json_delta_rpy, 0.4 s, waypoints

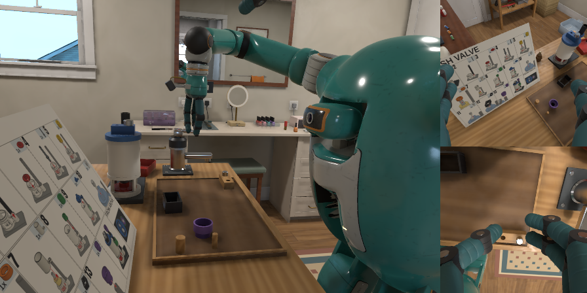R 403 -256 178, 2 -1 -100, 16 -99 1, 25, tips 0 -22 145, 12 21 146, -12 21 147. L 425 231 425, 70 -45 -56, -57 -82 -4, 126, tips 0 75 145, 12 -74 147, -12 -74 147. Base. Camera 495 589 333, -19 -95 -23, -98 18 5

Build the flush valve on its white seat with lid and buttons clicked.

{"right": {"position": {"x": -90.8, "y": -24.4, "z": -62.6}, "rotation": {"roll": 0.4, "pitch": 0.7, "yaw": -7.9}, "thumb": {"thumb_x": 0.0, "thumb_y": 0.6, "thumb_z": 0.0}, "index": {"index_x": 0.0, "index_y": 0.1, "index_z": -0.1}, "middle": {"middle_x": 0.0, "middle_y": -0.9, "middle_z": -0.2}}, "left": {"position": {"x": -0.1, "y": 0.3, "z": 0.2}, "rotation": {"roll": 0.0, "pitch": 0.0, "yaw": 0.1}}}
